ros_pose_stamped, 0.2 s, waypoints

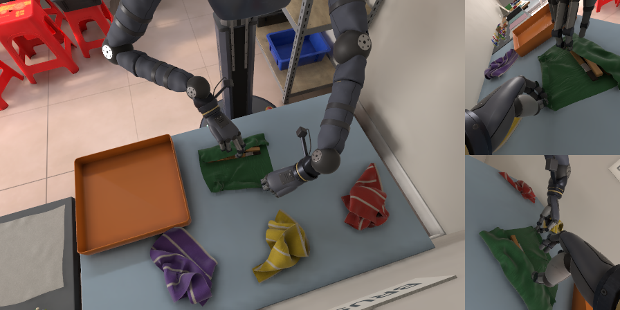R 414 -168 61, 27 1 -96, 87 44 25, 52, tips 14 13 124, 24 80 125, 6 80 125, -9 40 66, -21 39 60. L 561 -71 21, -13 0 -99, -1 100 0, 0, tips 20 -53 122, 23 -69 125, 6 -55 124, -10 -43 56, -22 -42 50. Base. Camera 829 -262 847, -44 10 -89, 28 96 -3
right_pose: {position: {x: 0.4140, y: -0.1676, z: 0.0612}, orientation: {x: 0.526, y: 0.840, z: 0.077, w: 0.111}}
right_gripper: {position: 0.0523}
right_thumb: {thumb_x: 0.0145, thumb_y: 0.0131, thumb_z: 0.1245}
right_index: {index_x: 0.0237, index_y: 0.0805, index_z: 0.1249}
right_middle: {middle_x: 0.0063, middle_y: 0.0802, middle_z: 0.1251}
right_ring: {ring_x: -0.0095, ring_y: 0.0397, ring_z: 0.0659}
right_little: {little_x: -0.0211, little_y: 0.0390, little_z: 0.0596}
left_pose: {position: {x: 0.5613, y: -0.0710, z: 0.0212}, orientation: {x: 0.005, y: -0.998, z: 0.001, w: 0.064}}
left_gripper: {position: 0.0000}
left_thumb: {thumb_x: 0.0195, thumb_y: -0.0532, thumb_z: 0.1218}
left_index: {index_x: 0.0232, index_y: -0.0687, index_z: 0.1248}
left_middle: {middle_x: 0.0058, middle_y: -0.0545, middle_z: 0.1244}
left_ring: {ring_x: -0.0104, ring_y: -0.0426, ring_z: 0.0555}
left_little: {little_x: -0.0219, little_y: -0.0418, little_z: 0.0505}
base: {forward: 0.0000, left: 0.0000, turn_left: 0.000}

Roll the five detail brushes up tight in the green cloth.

right_pose: {position: {x: 0.4293, y: -0.1838, z: 0.0649}, orientation: {x: 0.469, y: 0.876, z: 0.059, w: 0.094}}
right_thumb: {thumb_x: 0.0145, thumb_y: 0.0128, thumb_z: 0.1245}
right_middle: {middle_x: 0.0063, middle_y: 0.0800, middle_z: 0.1250}
right_ring: {ring_x: -0.0095, ring_y: 0.0398, ring_z: 0.0664}
right_little: {little_x: -0.0212, little_y: 0.0390, little_z: 0.0600}
left_pose: {position: {x: 0.5613, y: -0.0707, z: 0.0212}, orientation: {x: 0.005, y: -0.998, z: 0.001, w: 0.064}}
left_thumb: {thumb_x: 0.0168, thumb_y: -0.0602, thumb_z: 0.1184}
left_index: {index_x: 0.0228, index_y: -0.0661, index_z: 0.1240}
left_middle: {middle_x: 0.0054, middle_y: -0.0499, middle_z: 0.1218}
left_ring: {ring_x: -0.0107, ring_y: -0.0427, ring_z: 0.0555}
left_little: {little_x: -0.0210, little_y: -0.0410, little_z: 0.0511}
